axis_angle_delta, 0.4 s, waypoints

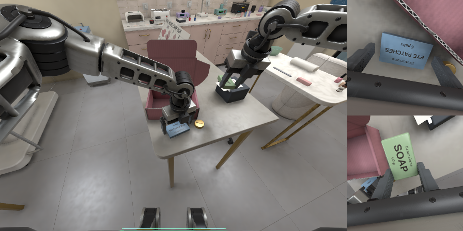R 504 -209 173, 24 11 -96, 4 -99 -10, 46. L 418 -15 30, 6 4 -100, 46 -89 0, 110. Base. Head 0 49. Camera 118 0 434, 66 0 -75, 0 -100 0

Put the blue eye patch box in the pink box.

right position: 0.0 0.0 0.0; gripper: 4.3
left position: 0.0 0.0 -1.4; rotation: -0.44 -0.76 -0.48 0.1
base: 0.0 0.0 0.0
